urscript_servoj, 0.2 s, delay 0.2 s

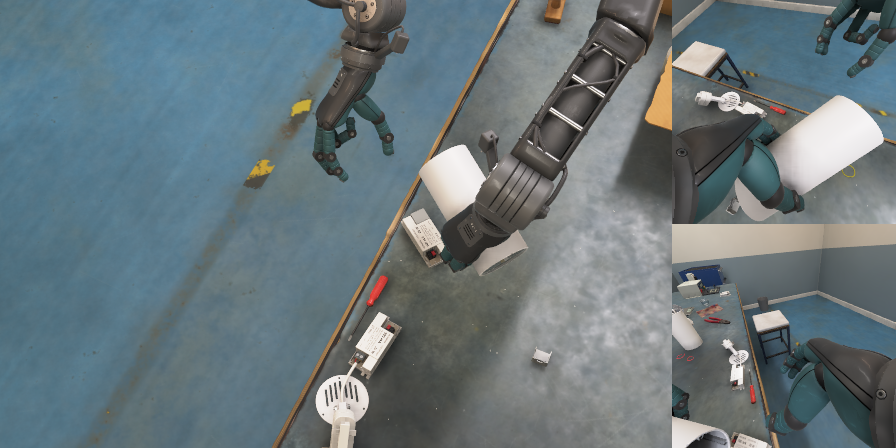R joints 59 5 -83 85 16 -81 135, 565 131 183, 29 50 -81, 77 -63 -11, 63, tips 15 9 125, 24 87 126, 6 87 125, -10 40 66. L joints 77 38 -95 51 105 -76 -28, 592 332 152, -54 16 -83, -59 62 51, 72, tips 15 -4 125, 21 -91 126, 4 -91 126, -12 -92 121. Torso joints 408. Base. Camera 1242 498 1352, -42 -27 -87, -42 90 -8
servoj([1.0310, 0.0924, -1.4553, 1.4907, 0.2749, -1.4142, 2.3518]) # right
rq_move(89) # right
set_thumb([0.015, 0.009, 0.125]) # right
set_index([0.024, 0.087, 0.126]) # right
set_middle([0.006, 0.087, 0.125]) # right
set_ring([-0.010, 0.040, 0.066]) # right
servoj([1.3502, 0.6615, -1.6494, 0.8833, 1.8341, -1.3202, -0.4913]) # left
rq_move(63) # left
set_thumb([0.015, -0.004, 0.125]) # left
set_index([0.021, -0.091, 0.126]) # left
set_middle([0.004, -0.091, 0.126]) # left
set_ring([-0.012, -0.092, 0.121]) # left
set_torso([0.408])
set_base([0.000, 0.000, 0.0000])

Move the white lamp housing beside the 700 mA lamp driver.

servoj([0.9649, -0.0900, -1.5866, 1.2445, 0.0787, -1.3045, 2.4678]) # right
rq_move(79) # right
set_thumb([0.015, 0.006, 0.125]) # right
set_index([0.024, 0.088, 0.126]) # right
set_middle([0.006, 0.088, 0.125]) # right
set_ring([-0.010, 0.040, 0.067]) # right
servoj([1.2923, 0.7391, -1.7055, 0.9654, 1.7122, -1.1796, -0.7128]) # left
rq_move(103) # left
set_thumb([0.018, -0.053, 0.114]) # left
set_index([0.020, -0.061, 0.123]) # left
set_middle([0.004, -0.076, 0.123]) # left
set_ring([-0.012, -0.083, 0.121]) # left
set_torso([0.407])
set_base([0.000, 0.000, -0.0003])
